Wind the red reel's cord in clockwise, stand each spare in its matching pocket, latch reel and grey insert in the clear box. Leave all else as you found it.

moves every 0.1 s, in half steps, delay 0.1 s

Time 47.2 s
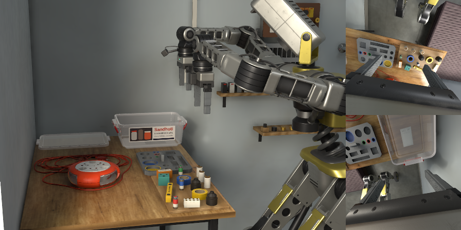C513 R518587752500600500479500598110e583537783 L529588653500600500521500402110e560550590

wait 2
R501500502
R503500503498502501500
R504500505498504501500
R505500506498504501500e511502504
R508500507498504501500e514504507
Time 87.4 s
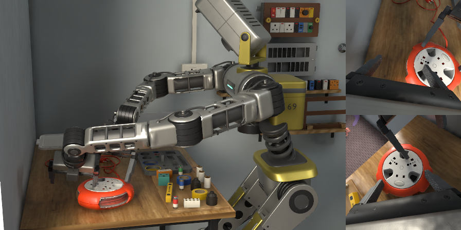C513 R456634607478580444407500536110e489578705 L431631595483576563599513511110e512582563

hold
hold
L499508492
L509508481
L519510474
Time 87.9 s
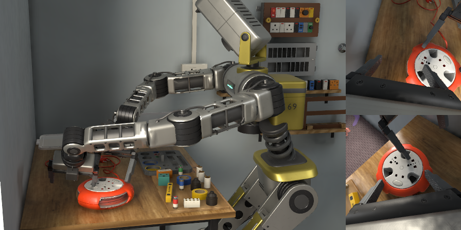C513 R456634607478580444407500536110e489578705 L431631595483576563599513511110e512582564

L524510476
L530508484
L533506490
L531506497
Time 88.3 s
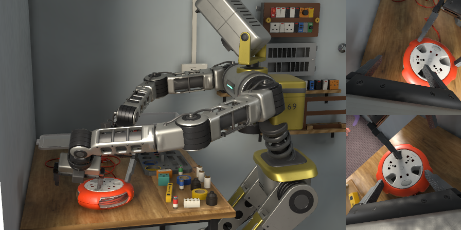C513 R456634607478580444407500536110e489578705 L437632591482576563598514512110e518582555

L529504502e532492468
L528506509
L525504513
L518506510
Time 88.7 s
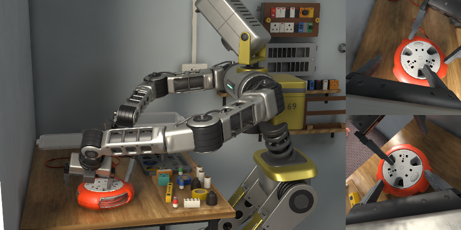C513 R456634607478580444407500536110e489577705 L443632591481576563598515512109e524581549

L504506500
L486506489
L473506484
L465504485
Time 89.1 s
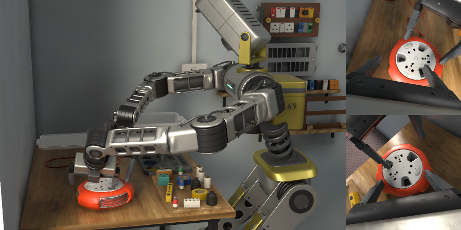C513 R456634607478580444407500536110e489578705 L445632592482576563598514512110e526581547

L460504490
L461504496
L463504501
L477504502
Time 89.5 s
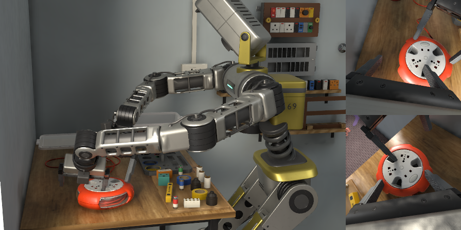C513 R456634607478580444407500536110e489578705 L438632590482576563598514512110e519582554

L489504500
hold
hold
hold
L495506498
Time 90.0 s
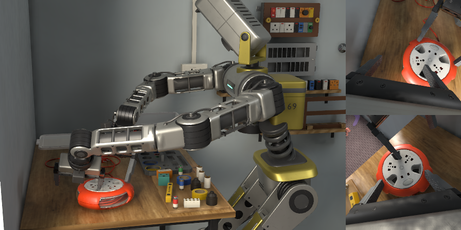C513 R456634607478580444407500536110e489578705 L436632591482576563598514511110e517582556

L492508497
L492510497
hold
L495508498
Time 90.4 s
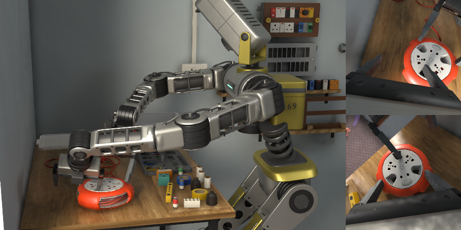C513 R456634606478580444407500536110e489578705 L435632591482576563598514512110e516582557

hold
hold
hold
L492506501
L488506503
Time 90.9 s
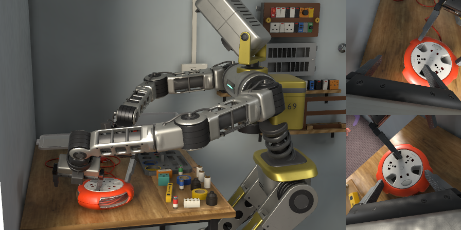C513 R456634606478580444407500536110e489578705 L435632591482576563598514511110e516582557

L486506504
L485506505
L485506505
L484506507
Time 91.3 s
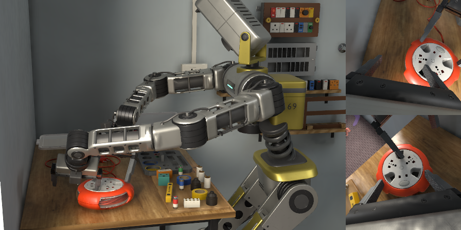C513 R456634606478580444407500536110e489578705 L434632591482576563598514511110e514582560

L484506509
L484506509
L484506509
L483506512
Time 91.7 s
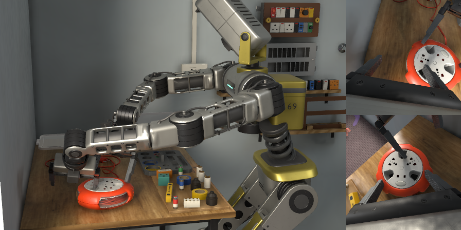C513 R456634606478580444407500536110e489578705 L432632593483576563599513511110e512582563

L482506515
L496506500500500500500
hold
hold
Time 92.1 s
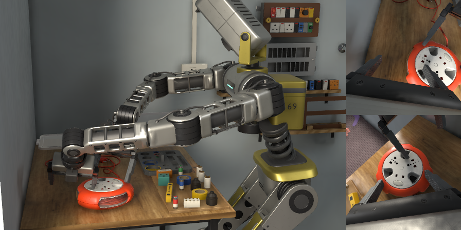C513 R456634606478580444407500536110e489578705 L431632594484576562599513510110e511582564

hold
hold
hold
L498506496
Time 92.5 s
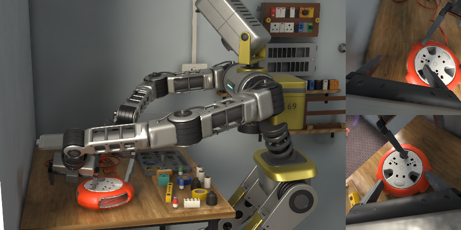C513 R456634606478580444407500536110e489578705 L432632593484576562599513510110e512582564

L508506488
L518506481
L527506481
L529506487
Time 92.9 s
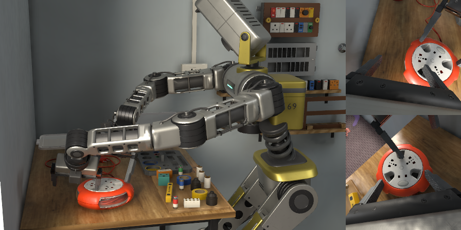C513 R456634606478580444407500536110e489578705 L435632591483576562599513510110e514582560

L531506495
L530506499
L531504506
L529504511
